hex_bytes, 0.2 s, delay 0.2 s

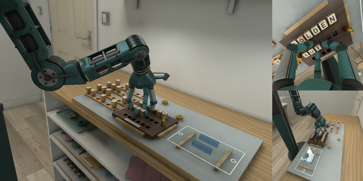R 46 339 649, 9 99 -9, -28 -7 -96, 30, tips 0 -23 153, 19 11 152, -21 12 153. Base. Camera 402, 2 37 93, 100 -6 0

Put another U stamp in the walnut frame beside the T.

79F7E3720800800800D9C8008347F37C97E87F48497D87E7800800800
